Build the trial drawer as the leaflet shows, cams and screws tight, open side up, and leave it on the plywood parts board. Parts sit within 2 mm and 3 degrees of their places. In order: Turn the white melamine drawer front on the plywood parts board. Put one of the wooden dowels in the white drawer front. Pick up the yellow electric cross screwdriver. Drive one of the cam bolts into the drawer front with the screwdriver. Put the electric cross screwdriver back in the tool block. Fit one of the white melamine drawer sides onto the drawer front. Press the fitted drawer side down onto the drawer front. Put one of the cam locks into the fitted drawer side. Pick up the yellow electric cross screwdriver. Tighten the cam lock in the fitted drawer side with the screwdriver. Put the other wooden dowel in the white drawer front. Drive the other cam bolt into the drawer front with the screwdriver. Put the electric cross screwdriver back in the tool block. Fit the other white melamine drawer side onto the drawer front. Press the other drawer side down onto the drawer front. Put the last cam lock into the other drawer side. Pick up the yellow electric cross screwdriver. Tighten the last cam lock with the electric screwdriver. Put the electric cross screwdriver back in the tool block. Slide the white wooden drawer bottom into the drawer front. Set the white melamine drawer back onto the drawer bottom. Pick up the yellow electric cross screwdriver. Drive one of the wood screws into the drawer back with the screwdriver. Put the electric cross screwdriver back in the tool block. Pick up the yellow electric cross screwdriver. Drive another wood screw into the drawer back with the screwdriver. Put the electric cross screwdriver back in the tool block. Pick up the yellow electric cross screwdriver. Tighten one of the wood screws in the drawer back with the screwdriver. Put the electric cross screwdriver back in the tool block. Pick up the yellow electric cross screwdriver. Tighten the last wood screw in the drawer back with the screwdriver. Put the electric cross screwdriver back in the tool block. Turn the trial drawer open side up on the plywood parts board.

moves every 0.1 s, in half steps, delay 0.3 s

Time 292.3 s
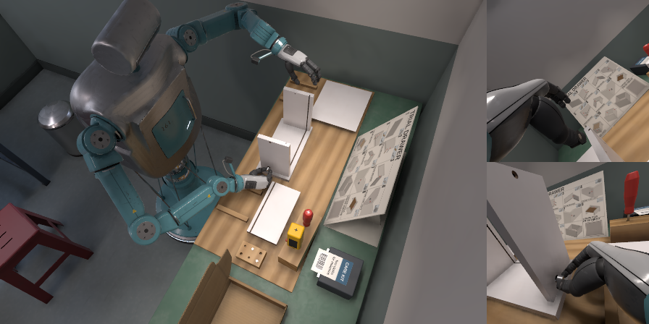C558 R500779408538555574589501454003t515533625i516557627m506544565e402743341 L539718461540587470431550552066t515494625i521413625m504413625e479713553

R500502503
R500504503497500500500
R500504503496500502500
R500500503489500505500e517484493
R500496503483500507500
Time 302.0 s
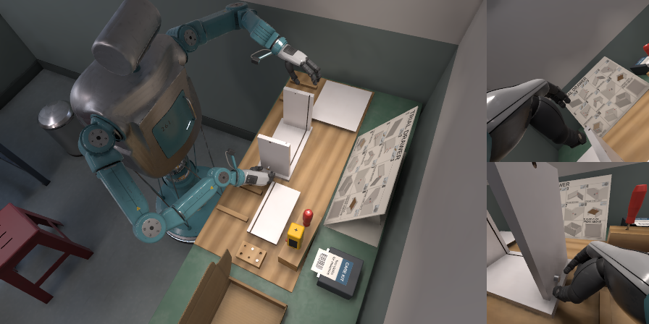C558 R499779406533570563588500453020t517520624i515567626m507543574e408737339 L539718461540587470431550552066t515494625i521413625m504413625e479713554

hold
R499500502
R494500505
R487500511
R482502512
R482502514
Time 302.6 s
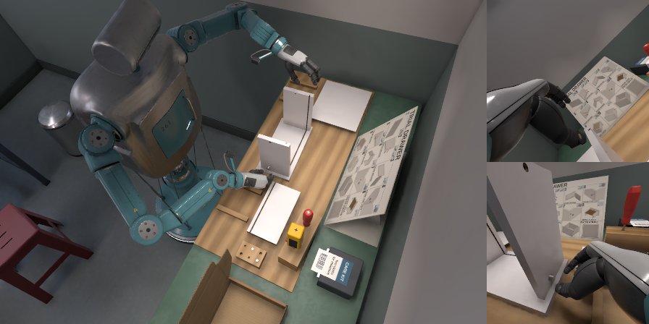C558 R499779404533570563588500453014t515527625i515567626m507543574e407736337 L539718461540587470431550552066t515494625i521413625m504413625e479713553

R488502516
R496500519
R501502516
R501502508
R502500504e507494500
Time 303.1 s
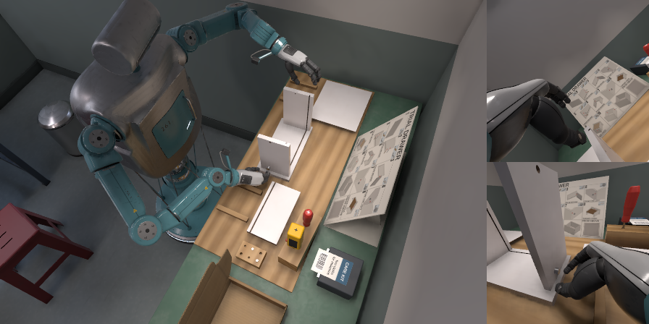C558 R495779408533570563588500453014t515527625i515567626m507543574e405738338 L539718461540587470431550552066t515494625i521413625m504413625e479713553

R501500506
R501500506
R502500504i500499499
hold
hold
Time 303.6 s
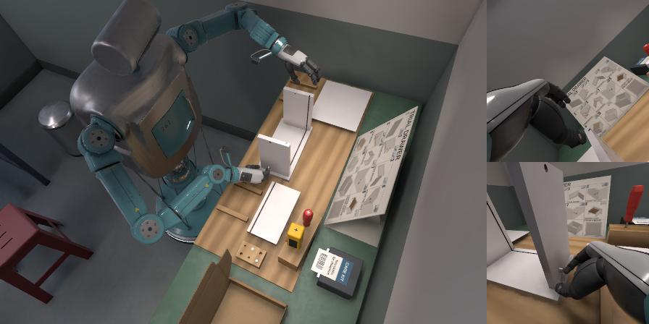C558 R495779410533570563588500453014t515527625i515567626m507543574e406739339 L539718461540587470431550552066t515494625i521413625m504413625e479713553

hold
hold
R490462480
R481424462
R480416459
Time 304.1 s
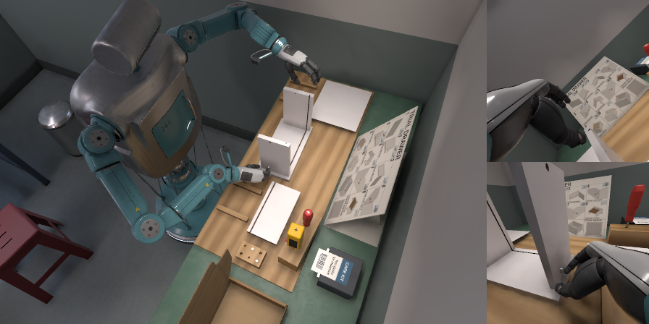C558 R495779410533570563588500453014t515527625i515567625m507544574e407739340 L539718461540587470431550552066t515494625i521413625m504413625e479713553

R487430471e494450464
R495458487
hold
hold
hold
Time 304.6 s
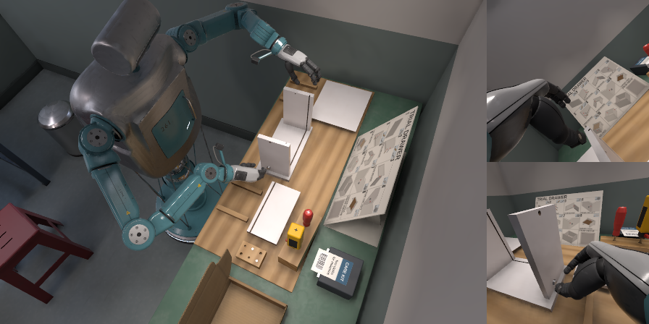C558 R492764403533570563588500453013t515527625i515566625m507544574e404729331 L539718461540587470431550552066t515494625i521413625m504413625e479713553

Rt500499500i500502501m499500501
Rt500491501i500512502m499501509
Rt500477501i502525502m498514535
Rt500467500i502530500m498537548
Rt500469497i504525498m498558540
Ri505517497m500545519
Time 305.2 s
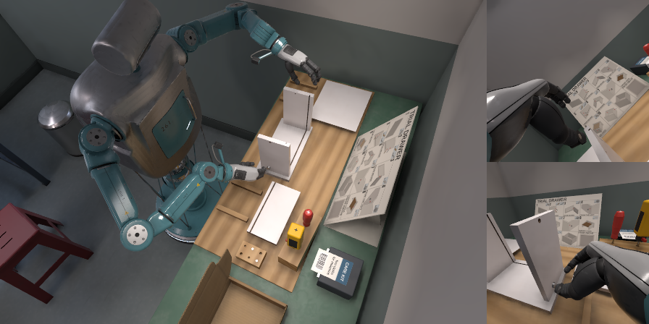C558 R492762403533570563588500453021t515523625i515573626m506544579e404728330 L539718461540587470431550552066t515494625i521413625m504413625e479713553

Rm500531503
Rm500513499
hold
Rm500503500
R500500497t500504501i500499500m500498500
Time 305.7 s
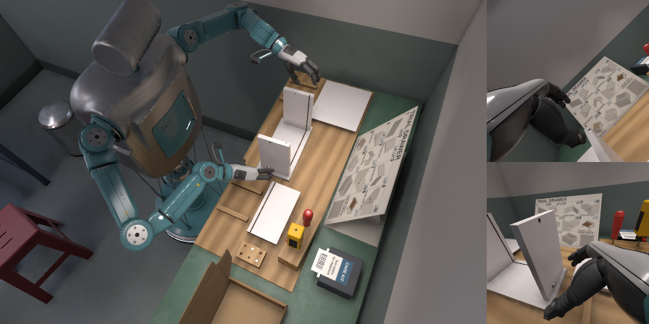C558 R492762403533570563588500453096t515489623i521605625m504601626e404728330 L539718461540587470431550552066t515494625i521413625m504413625e479713553

R503494485482496497500t500512502i500493501m500492500
R509488470460490494500t500516501i500488500m500488500
R512484462447486492500m500488500
R512484459445486490500t500504500i500495498m500495500
R512486459445486490500t500502500i500500499m500495500
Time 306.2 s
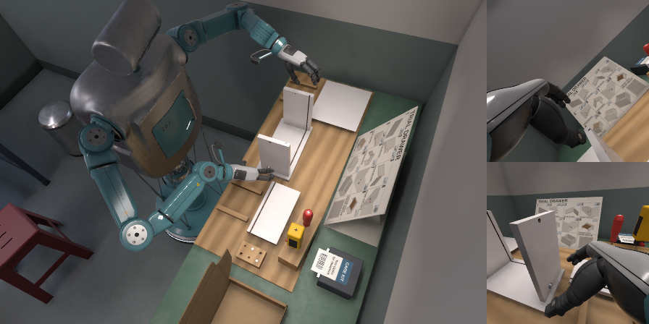C558 R492761400533575557589495455090t515495624i521598627m504601625e404727330 L539718461540587470431550552066t515494625i521413625m504413625e479713553

R512488459444486492500i500498500m500496500e519460494
R512486459443486491500e518460496
R512486459443486491500e515464496
R511488461445486490500
R511490461445486490500
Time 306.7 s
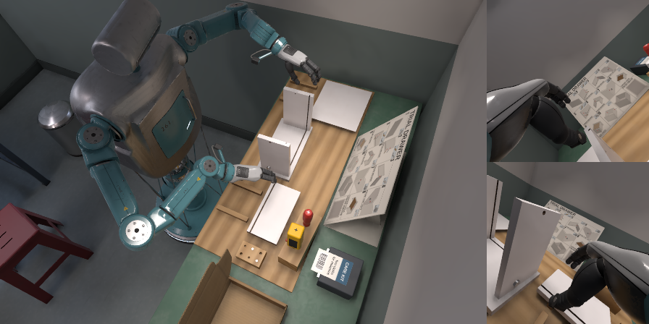C558 R495758388535592518592469477072t515504624i521591625m504590625e409717328 L539718461540587470431550552066t515494625i521413625m504413625e479713553

R510490458444486492500
R510492458444486492500
R510492458445486490500e504482498
R510492458444486489500e504482498
R510494458444486489500e501486498
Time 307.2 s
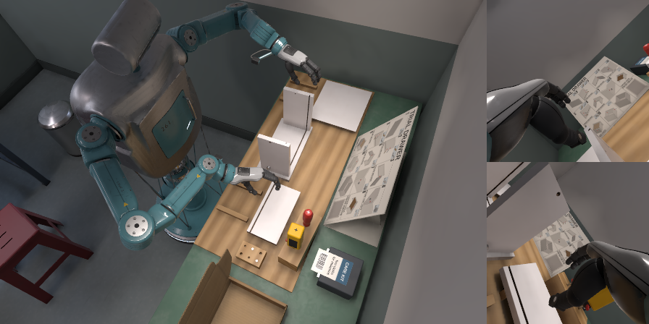C558 R499755375544587476590457509070t515505624i521590625m504589625e412710327 L539718461540587470431550552066t515494625i521413625m504413625e479713553

R510494458445486490500e497488498
R509494457445486490500e495490497
R510496455445486490500e495492497
R510498455445488490500
R510494455445488490500
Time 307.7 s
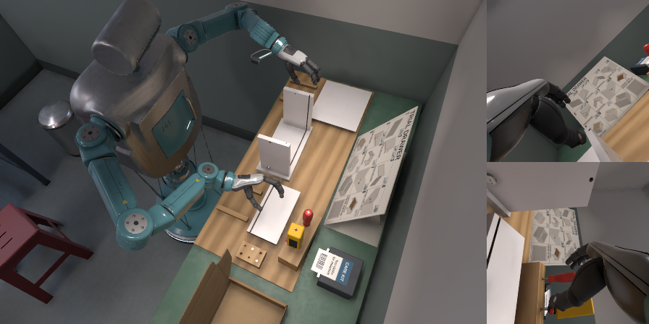C558 R502752363556561444583462542070t515505624i521590625m504589625e412705326 L539718461540587470431550552066t515494625i521413625m504413625e479713553

R510494455444486492500
R511496454444486492500e492492494
R510498455450488491500e493492495
R508498461457488491500
R505498476472492495500
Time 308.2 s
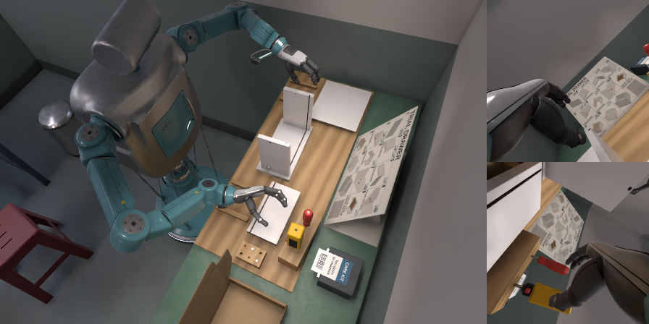C558 R505749350568522430573485566070t515505624i521590625m504589625e410704325 L539718461540587470431550552066t515494625i521413625m504413625e479713553

hold
R501500498
hold
hold
R519502484500502500500
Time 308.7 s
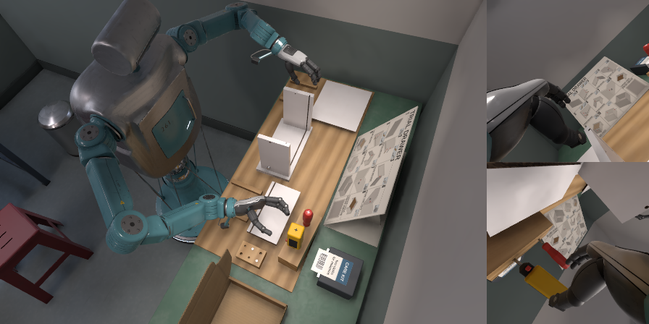C558 R507748344574499432568500574070t515505624i521590625m504589625e408703324 L539718461540587470431550552066t515494625i521413625m504413625e479713553

R544504463500504500500
R559504451e527500514
R561502445e528498515
R557500447e528502515
R552500451
R542500459
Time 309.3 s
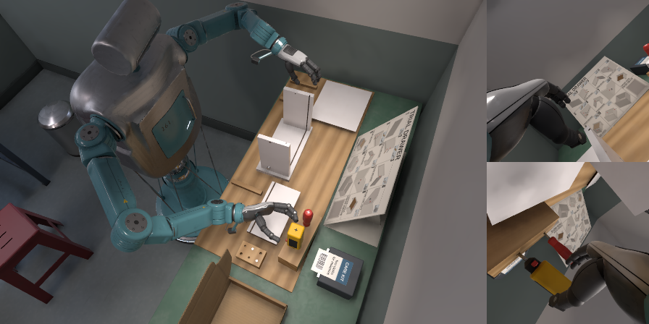C558 R515749337572499431569500572070t515505624i521590625m504589625e412704326 L539718461540587470431550552066t515494625i521413625m504413625e479713553

R533500467
R520500482
R507500493500502500500
hold
hold
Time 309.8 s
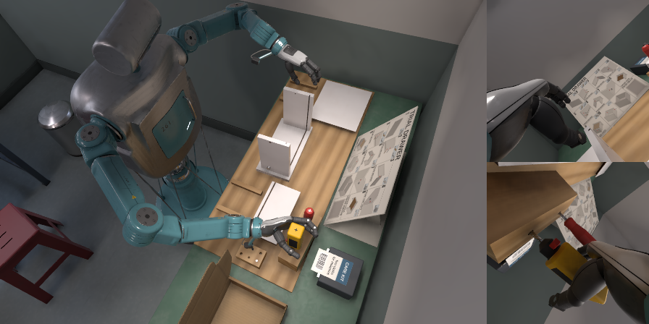C558 R527749325572499431569500572070t515505624i521590625m504589625e418705329 L539718461540587470431550552066t515494625i521413625m504413625e479713553

Rt500502500i500497500m500498500
Rt502517500i500481500m500482500
Rt503530501i502488503m499487504
Rt505538495i501475496m500477493
R500500500t500495499i500476494m501477491
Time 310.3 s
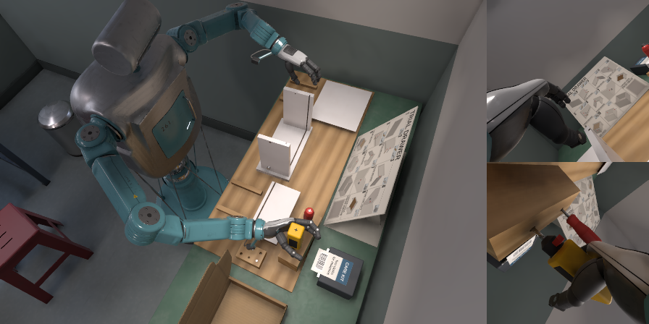C558 R528749324572499430570500572068t515505624i521588625m504588625e418706330 L539718461540587470431550552066t515494625i521413625m504413625e479713553

Rt499486499i499476493m501477490
Rt500495502i498478490m501480488
Rt503526497i499491500m501482486
Rt505538489i499486491m501483485
Rt506539482i499485489m500486483
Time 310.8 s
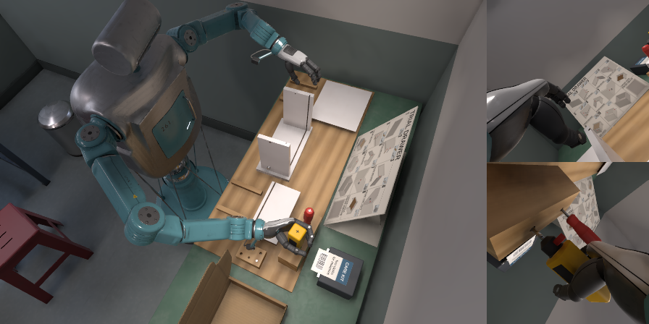C558 R528749324572499430570500572020t517519624i521553621m505554618e418706330 L539718461540587470431550552066t515494625i521413625m504413625e479713553

R502500501500500500500t505532483i498479486m500487483
Rt504529485m499488483
Rm499489483 Lt501500500i500499500
Rt504527487i498486492m499489483 Lt517492501i501490499m500496501
Rt504528486 Lt544468493i502474494m500482501
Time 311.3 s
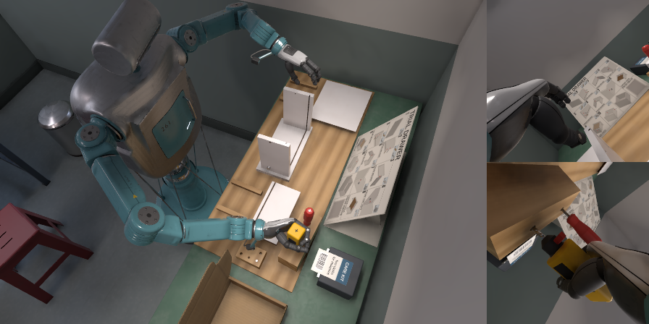C558 R528749324572500430570500572000t519537621i521547616m505539602e418705330 L539718461540587470431550552066t515494625i521413625m504413625e479713553

Lt555443477i504457483m500458494
Lt539426459i505458477m500448485
Lt502428454i504470479m500458481
Lt486453468i502485487
Lt482476483i500496496m500490491
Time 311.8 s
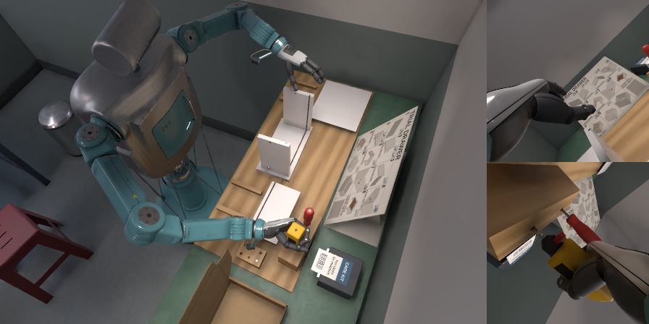C558 R528749324572500430570500572000t519536621i521547616m505538600e418706330 L539718461540587470431550552060t565457614i524380616m504384625e479713553

Lt492496499i496511510m500501501
Lt496512509i491540526m499536517
Lt491528514i491572527m500587506
Lt478541509i495581514m502595471
Lt468544498i498554503m503567453
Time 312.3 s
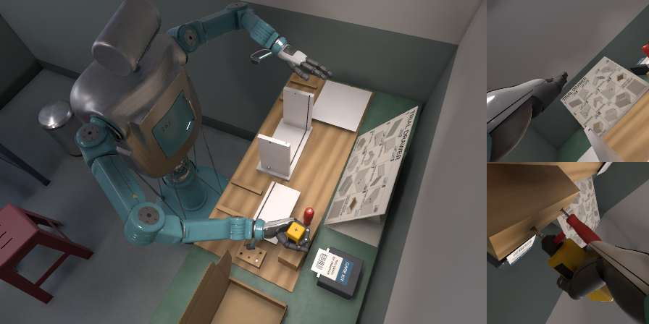C558 R528749324572500430570500572000t519536621i521547616m505538600e418706330 L539718461540587470431550552025t558399576i524364605m504353609e479713553

Lt475532493
Lt485520495i500505499m501505486
Lt494507497
R500498500 Lt498503499m500500496
R500476500 Lt498502498i501506498m500500496
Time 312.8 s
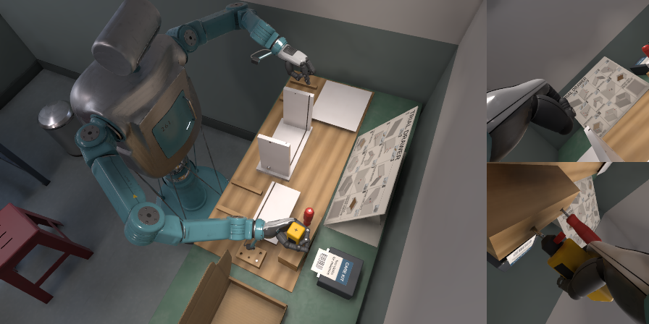C558 R528749324572500431569500572000t519536621i521547616m505538600e418706330 L539718461540587470431550552000t527450583i516446626m506456579e479713553

R500452500
R500430500e491454489
R500426500e493450490 Li500501500
R501426498e488452489 Li500501500
R501430498e487456491 Li500501500
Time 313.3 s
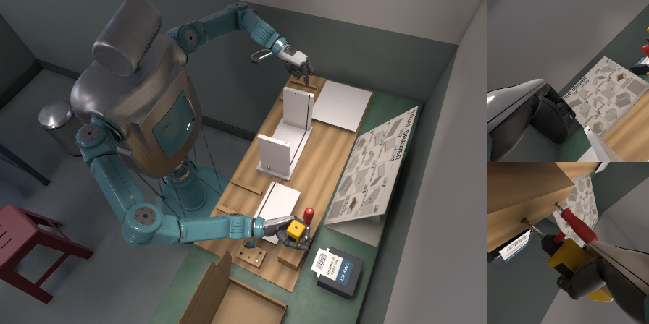C558 R528743324572500430570500572000t519537621i521547616m505538600e417703329 L539718461540587470431550552000t522455580i517452624m506456574e479713553

R500442500e487464493 Li500501500
R498460503504502501500e492474497
R483496517519510501500e498488499 Li500499500
R468528534532518503500e500498500
R461546541539522503500e500506500
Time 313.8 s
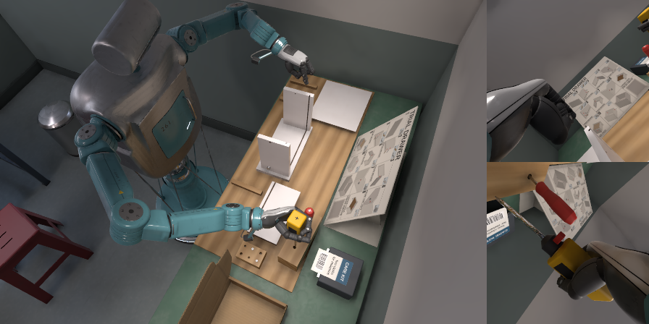C558 R528726324572500430570500572000t519537621i521547616m505538600e414691326 L539718461540587470431550552000t521456580i517453624m506456574e479713553

R461544541542524503500e502512501 Li500498501
R458546541541524505500e508518503 Li500498501
R458544541541522505500e503518502
R461546541542522503500e507522505
R460544538542524503500e508524506
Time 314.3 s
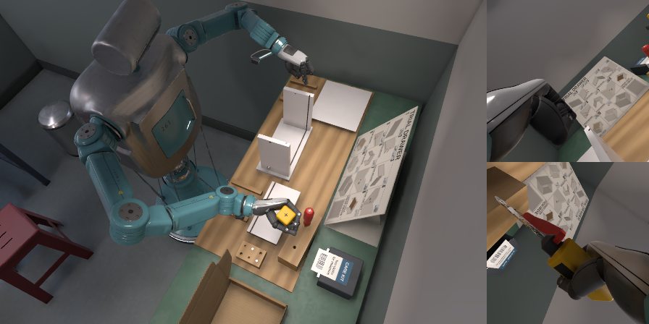C558 R519735333558524423581481555000t519537621i521547616m505538600e414691326 L539718461540587470431550552000t521456580i518454624m506456574e479713553

R459546540541524505500e507528505
R460544538542524503500e504528505
R460544538540522502500e504528505
R460544538539522503500e502528504
R460546538541522505500e499530504
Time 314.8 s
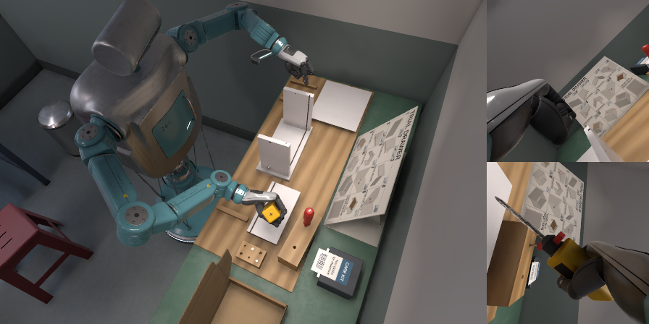C558 R507748343541555427591468527000t519537621i521547616m505538600e415698327 L539718461540587470431550552000t521456580i518452625m506456574e479713553

R460546535542524503500e498530503
R458546534542524503500
R459546537542524503500
R460544535542524503500
R460548535541522505500
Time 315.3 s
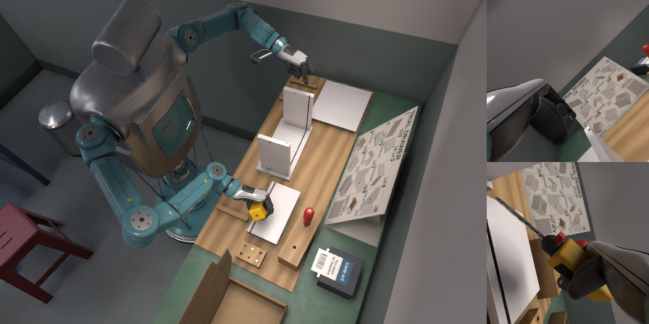C558 R496762354526580446594466494000t519537621i521547616m505538600e415706328 L539718461540587470431550552000t521456580i518452625m506456574e479713553

R463554538538520505500e488536506
R469562540533518502500e495538511 L508504503499500502500
R486560537522512501500e504538518 L542520520496494512500
R501554530512506501500e511534523 L573542540493490520500
R506530516 L564570548491488523500
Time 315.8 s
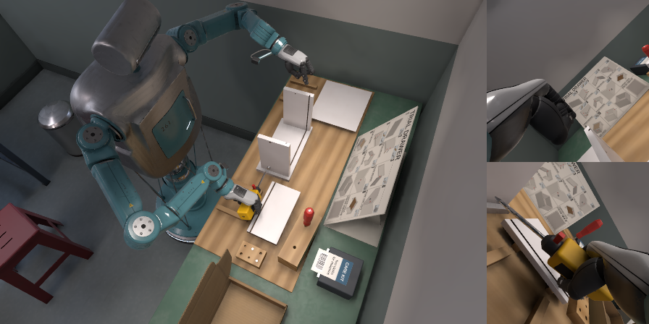C558 R485776365514596474591477465000t519537621i521547616m505538600e412716329 L539718461540587470431550552000t521456580i518452625m506456574e479713553

R501510506 L532594548491488523500
L500606542492490521500
L480610538494492518500
L466610530495492514500
L456608520496494509500
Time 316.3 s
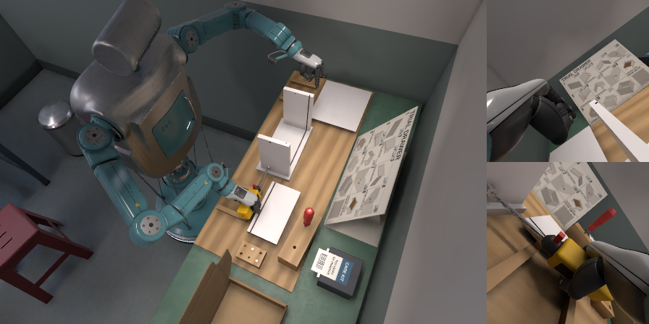C558 R485786370513597481589480459000t519537621i521547616m505538600e413723333 L550735471526591467418539542000t521456580i518452625m506456574e476713555

L447606512497496508500
L444602507498498506500
L448590504499498504500
L456572503
L476542500
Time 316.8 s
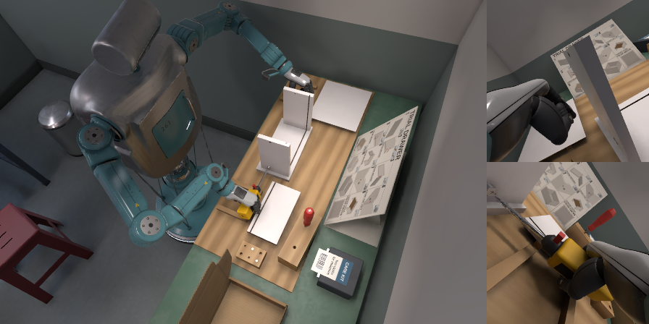C558 R485786370513597481589480459000t519537621i521547616m505538600e413723333 L539764477518592464412531536000t521456580i518452625m506456574e467717561

hold
L500502500
hold
L499500502
hold
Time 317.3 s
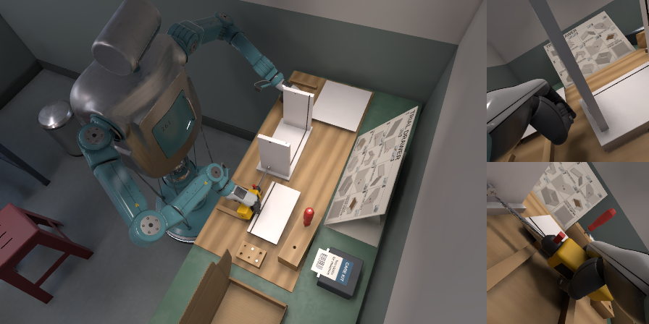C558 R485786370513597481589480459000t519537621i521547616m505538600e413723333 L532777477517592464412530536000t521456580i518452625m506456574e458727560

hold
R501502506503502500500 L500514497
R501506508505502496500 L499528494
R503506507 L500534493
L499534492
L497532488
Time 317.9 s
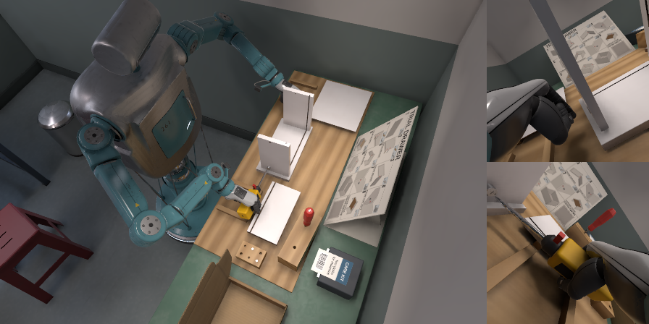C558 R485786370513597482589480459000t519537621i521547616m505538600e413723333 L532778477517592464412530536000t521456580i518452625m506456574e458728560

L495526487
L497514490
hold
L500500500
hold
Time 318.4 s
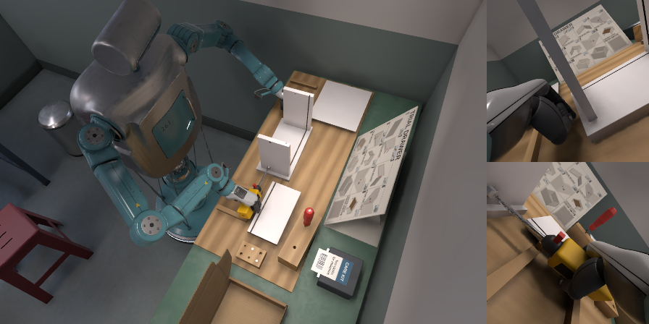C558 R485787371515597483588479458000t519537621i521547616m505538600e413724333 L531787475517592464412530536000t521456580i518452625m506456574e456735556

hold
hold
hold
L500498500
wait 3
R503498502
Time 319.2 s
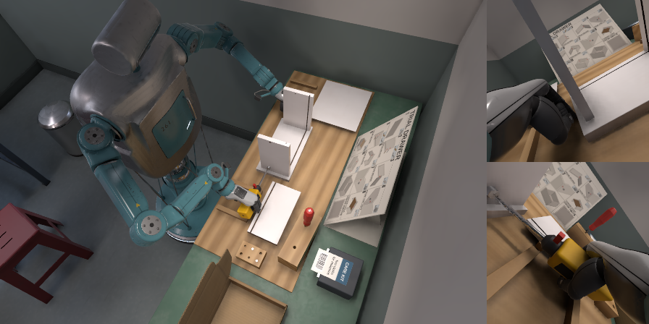C558 R485787371515597483588479458000t519537621i521547616m505538600e413724333 L531787474517592464412530536000t521456580i518452625m506456574e456736555

R505496506 L498500499
R504496508 L497500498
R504498505 L498500496
L498500496
R502498504
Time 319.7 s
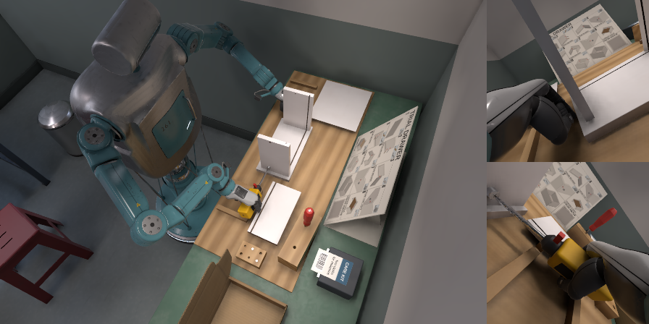C558 R485787372515597483588479458000t519537621i521547616m505538600e414724334 L531787474517592464412530536000t521456580i518452625m506456574e456736555

R501498506 L498500496i499500500
hold
L496500495
R502500504
R502500504
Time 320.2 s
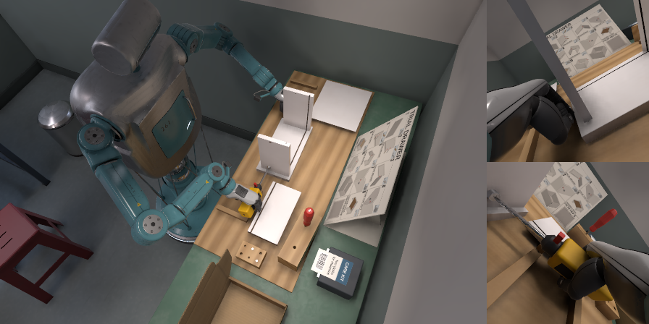C558 R486787372515597483588479458000t518537621i521547616m505538600e414724334 L531787474517592464412530536000t521456580i517452625m506456574e456737555

R501498506 L497500493
R501498506
hold
R503498507 L498500496
hold
hold
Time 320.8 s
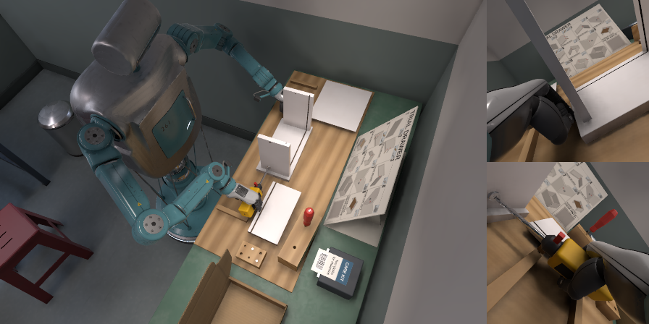C558 R486787373515597483588479458000t518537621i521547616m505538600e414724334 L530787473517592465412530536000t521456580i517452625m506456574e456737555

R503498507
hold
R503498510 Li500501500
hold
L496500495
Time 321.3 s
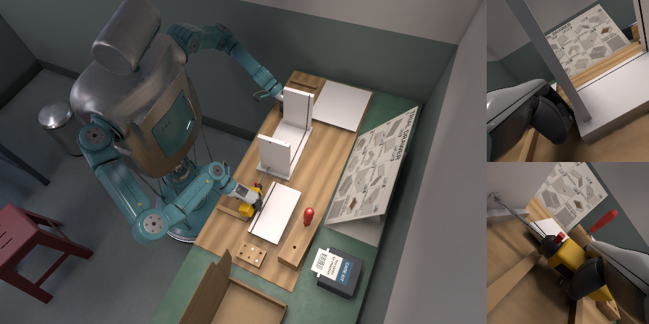C558 R486787373515597483588479458000t518537621i521547616m505538600e415724335 L530787473517592465412530536000t521456580i517452625m506456574e456737555

R503500507
L497500493
L496500492
L496500492
R501498508 Li500502499
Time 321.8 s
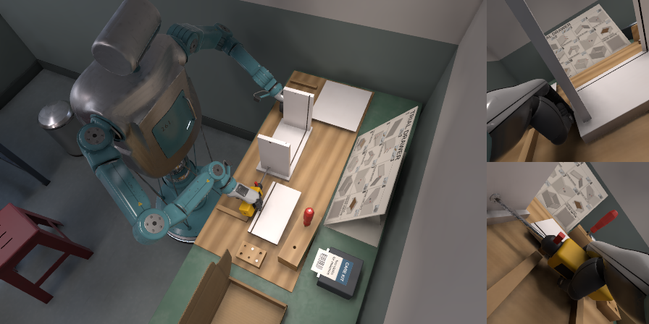C558 R487787373515597483588479458000t518537621i521547616m505538600e415725335 L530787473517592465412530536000t521456580i517452625m506456574e456737555

R503498510 L495500489
Li500503499
hold
hold
Li500502499
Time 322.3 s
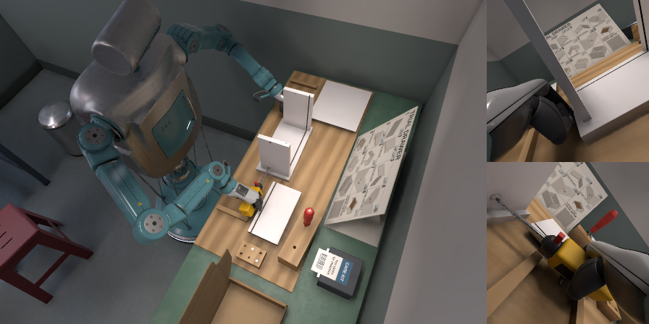C558 R487787373515597483588479458000t518537621i521547616m505538600e415725335 L530787473517592465411530535000t521456580i517452625m506456574e456738555

hold
hold
R501500508 L498500496i500503499
R499498504 L500500503i500503499
R497498500 L505500511
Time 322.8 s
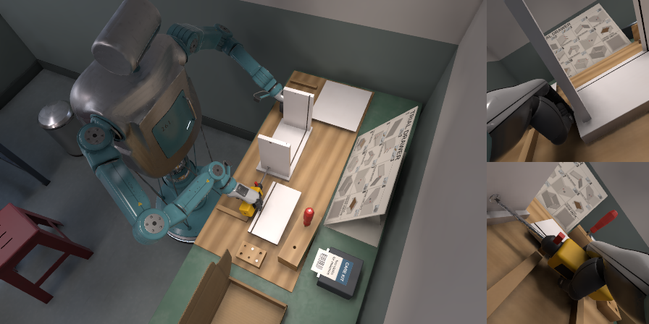C558 R487787373516597483588479458000t518537621i521547616m505538600e415725335 L530787473517592465411530535000t521456580i517452625m506456574e456738554

R496496495 L507500515i500503499
R494496488 L507500517i499500500
R492496484 L507500515i500498501
R491496481 L503500510
R492496484
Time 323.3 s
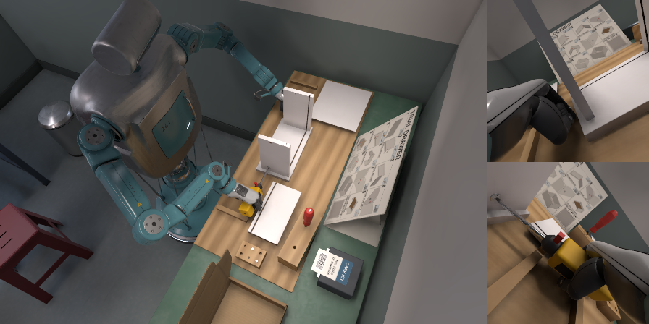C558 R486787373515597483588479458000t519537621i521547616m505538600e414725334 L531787475517592464412530536000t521456580i518454624m506456574e456736556

R494496488
Re502492497
R500498500
hold
hold
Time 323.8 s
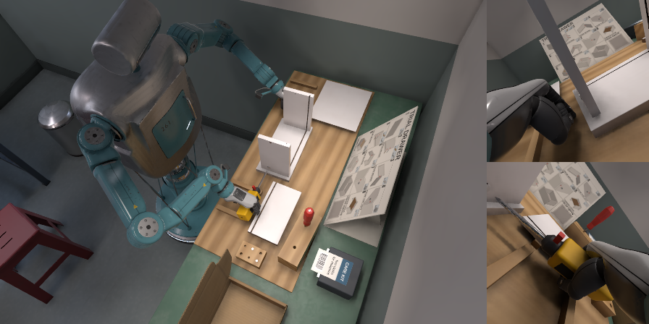C558 R484786369515597483588479458000t519537621i521547616m505538600e411724332 L532787477517592464412530536000t521456580i518452625m506456574e456734557

hold
R500440500 L504452505
R502388497497500500500e504446481 L505404511501500498500
R517394483483492500500e515440486 L503384517503500492500
R532432469467484501500e521452498 L503386520505498489500
